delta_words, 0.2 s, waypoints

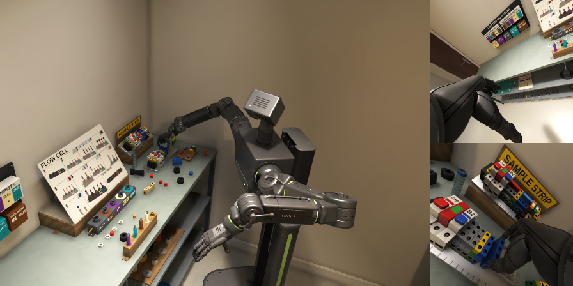R -217 1124 1876, -1 100 -1, -93 -1 36, 25, tips 13 13 105, 13 64 105, 6 38 52, -9 36 47, -19 35 42. L 60 842 798, 0 100 0, 98 0 21, 81, tips 13 10 103, 18 -89 104, 3 -90 105, -11 -90 102, -24 -88 86. Base. Camera 1193, 4 49 87, 100 -8 0

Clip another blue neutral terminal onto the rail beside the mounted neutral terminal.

R left 2 down 4 near 7 tipaway 0 close 15t502519497i502481496m500500500r500500500l500500500 B500500500
